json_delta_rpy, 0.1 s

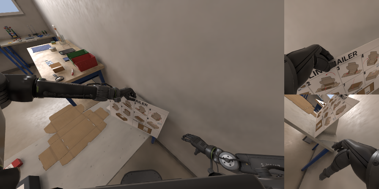R 269 -299 152, 18 10 -98, 84 49 21, 81, tips 13 -10 103, 18 89 104, 3 90 105, -11 90 102, -24 88 86. L 499 18 338, -7 -46 -89, -81 54 -21, 0, tips 13 -37 103, 17 -47 105, 3 -45 104, -11 -43 103, -23 -44 91. Base. Camera 131 -6 780, 67 -5 -74, -7 -100 0

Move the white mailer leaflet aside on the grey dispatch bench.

{"left": {"position": {"x": 12.2, "y": -0.4, "z": -1.0}, "rotation": {"roll": 0.0, "pitch": 0.1, "yaw": -2.0}}}
